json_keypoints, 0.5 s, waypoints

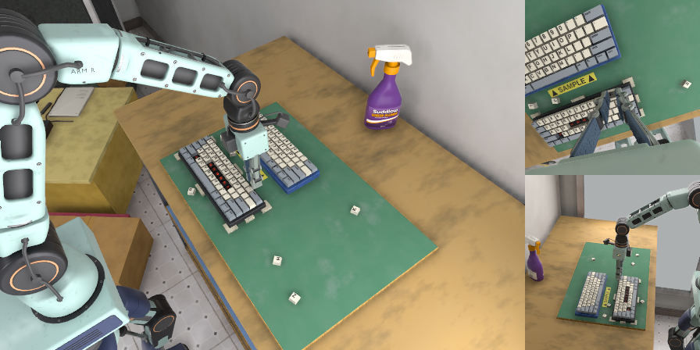R 492 5 1055, 1 0 -100, -12 -99 0, 15. Base. Camera 243 -511 1754, 30 56 -77, 83 -55 -8
{"arm": {"points": [491.2, 5.1, 1174.7, 494.4, 22.6, 1054.7, 490.2, -12.6, 1054.7]}, "base": [0.0, 0.0, 0.000]}

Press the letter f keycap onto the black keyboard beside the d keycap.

{"arm": {"points": [443.9, 133.2, 1171.3, 445.3, 151.3, 1051.4, 444.6, 116.3, 1051.2]}, "base": [-0.5, 0.1, 0.000]}
